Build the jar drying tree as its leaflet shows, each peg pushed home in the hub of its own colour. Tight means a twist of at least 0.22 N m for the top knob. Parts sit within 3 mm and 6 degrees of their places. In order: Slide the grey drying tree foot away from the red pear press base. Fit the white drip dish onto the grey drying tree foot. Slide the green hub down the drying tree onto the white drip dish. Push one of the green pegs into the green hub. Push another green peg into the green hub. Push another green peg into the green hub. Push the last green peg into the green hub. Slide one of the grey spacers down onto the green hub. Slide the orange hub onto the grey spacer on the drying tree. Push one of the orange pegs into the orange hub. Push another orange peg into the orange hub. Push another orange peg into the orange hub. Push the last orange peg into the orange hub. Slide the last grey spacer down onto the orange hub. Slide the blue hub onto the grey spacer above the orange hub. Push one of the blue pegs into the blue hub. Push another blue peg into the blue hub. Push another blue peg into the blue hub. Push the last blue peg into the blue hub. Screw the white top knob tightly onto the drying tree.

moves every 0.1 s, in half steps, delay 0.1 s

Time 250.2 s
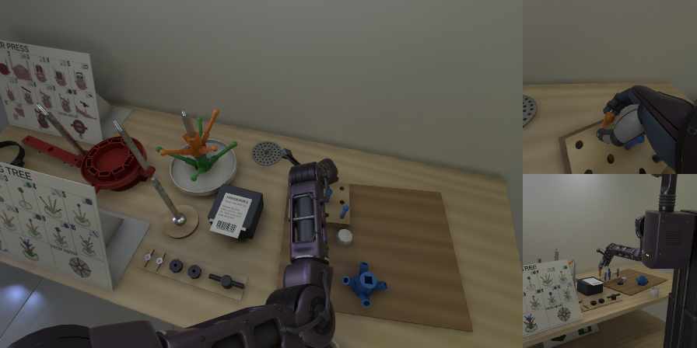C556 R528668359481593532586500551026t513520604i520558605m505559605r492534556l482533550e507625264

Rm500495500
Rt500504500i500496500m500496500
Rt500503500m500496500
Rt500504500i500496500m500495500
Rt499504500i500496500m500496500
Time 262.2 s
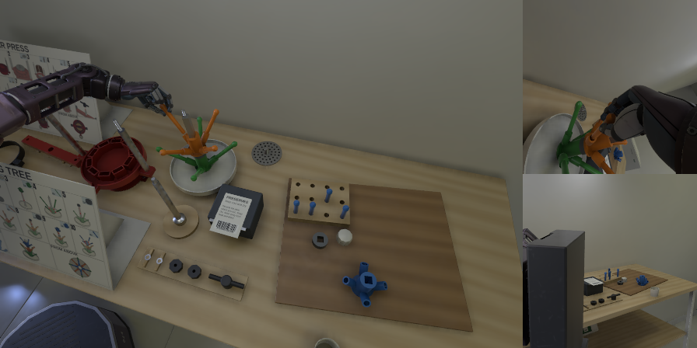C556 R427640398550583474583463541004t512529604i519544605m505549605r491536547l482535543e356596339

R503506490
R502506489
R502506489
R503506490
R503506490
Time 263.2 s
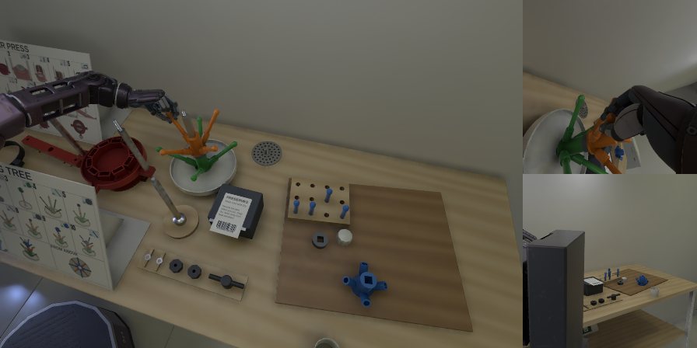C556 R430644395549583473583463541004t512529604i519544605m505549605r491536547l482535543e356597340

R503504490e496502501
R502506489
R502506489t499508498
R498496497t499509497m499494497
Rt498509497
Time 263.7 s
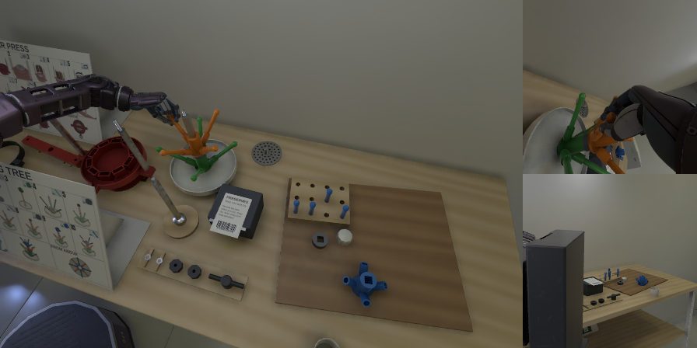C556 R431645394550583473583463541004t513529604i519545605m505548604r491536547l482535543e355597340

hold
R496498495m500494498
hold
hold
Rt499505499m500496499
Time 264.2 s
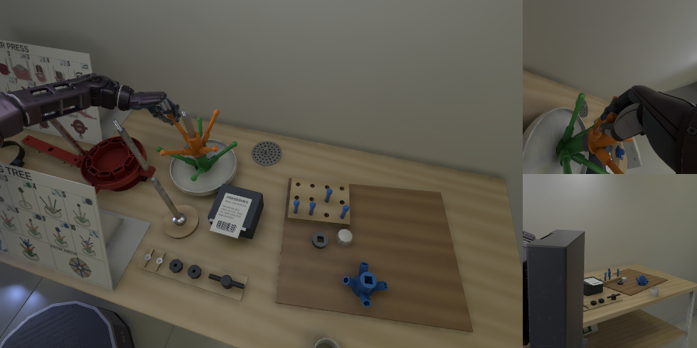C556 R431645394549583473584463541004t513530604i519545605m505548604r491536547l482535543e355597340

Rt500501500i500499500m500499500
Rt500498500i500502500m500502500
Rt500497500i500504500m500504500
Rt500496500i500506500m500505500
hold
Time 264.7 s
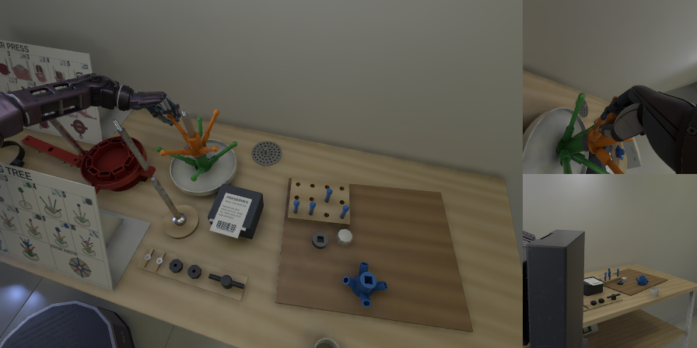C556 R431645394549583473584464541008t513528604i519546605m505550605r491536547l482535543e355597340

Ri500506500r500500502l500499502
Rr500499503l501498503
Rr500498506l500498505
Rm500501500
R493492500t500494500i500506500m500506500r500500503l500500503
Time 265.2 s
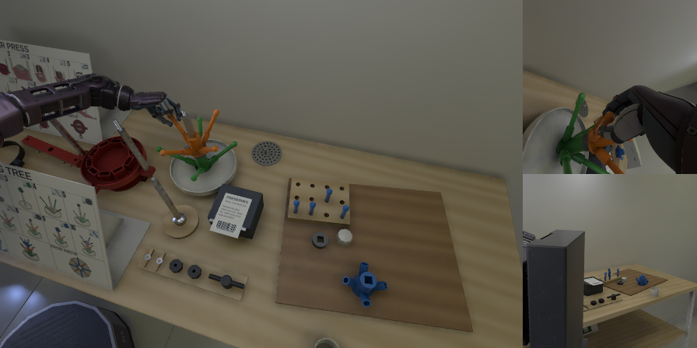C556 R431645394549583473584464541016t513525605i519554605m505554605r492535550l482533546e355597340

R482478509r500500502
R470458517504502502500t500491500i500509500m500508500r500500502l501500501
R463434518511504504500t500485500i500515500m500514500l500500501
R462418509518506507500l500500501e505430484
R466410495523508510500m500509500r500500501
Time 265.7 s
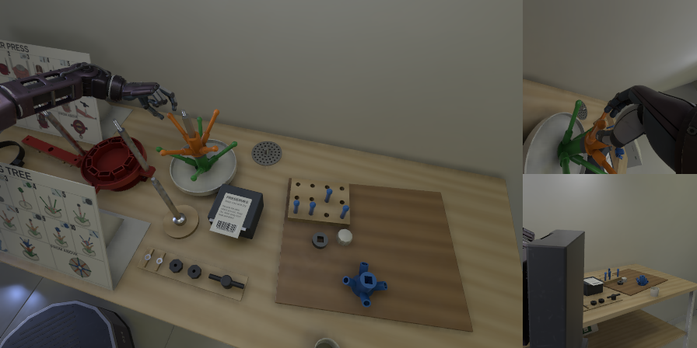C556 R427638398548584475585463539036t513515605i520564605m505564605r492534554l482533549e354591340

R472406486527512512500
R477408482530512513500e513432458
R477410482530512513500e506436461
R475412484527512512500e504444462
R476420485524510512500e503458468
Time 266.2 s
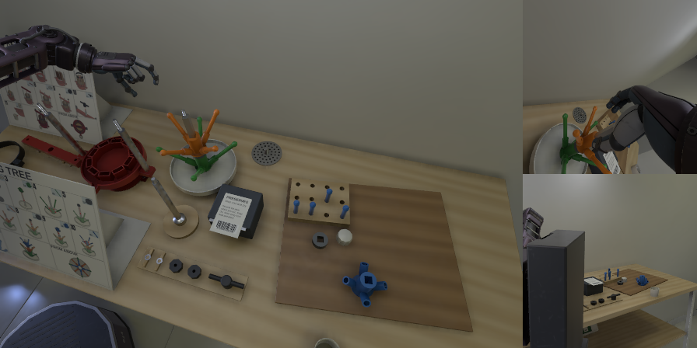C556 R420615396537593493591465522054t513506605i520573605m505572605r492534555l482533550e357572330

R484440489519508508500e502472479
R490462493512506506500
hold
R496496498
R496500498500500500500
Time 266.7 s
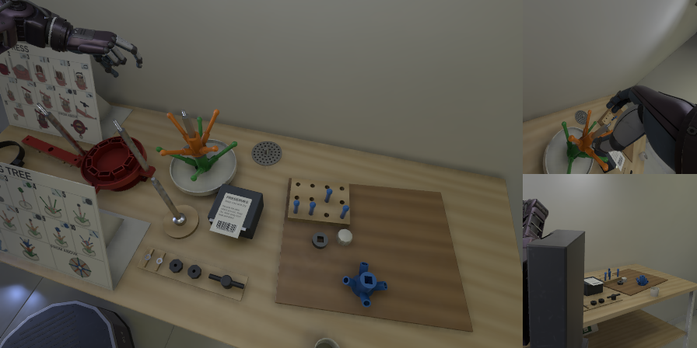C556 R416602395531595504594469512054t513506605i520573605m505573605r492534555l482533550e358564325

R496498498
hold
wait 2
R498500501
hold
hold
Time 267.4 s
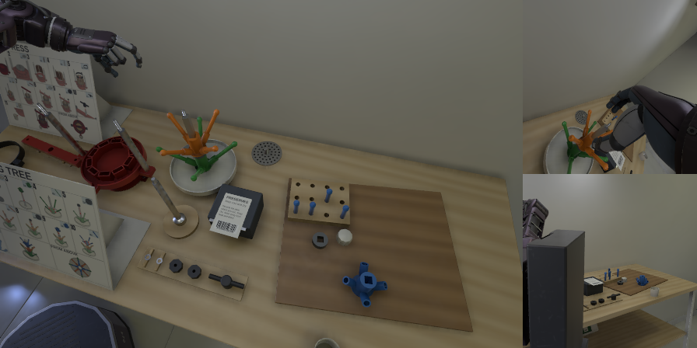C556 R416602395530595504594469512054t513506605i520573605m505573605r492534555l482533550e358564325

R496498498
R496498498
hold
B497498499
B491492495
B483485491
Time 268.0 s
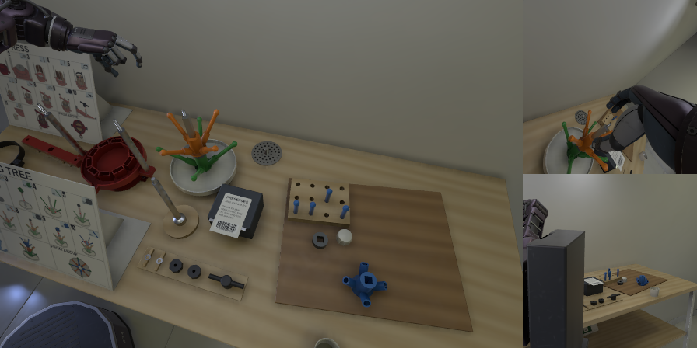C556 R417602395531595504594469512054t513506605i520573605m505573605r492534555l482533550e358564325

B476479487
B469474483
B462468479
B457465477
B452461474
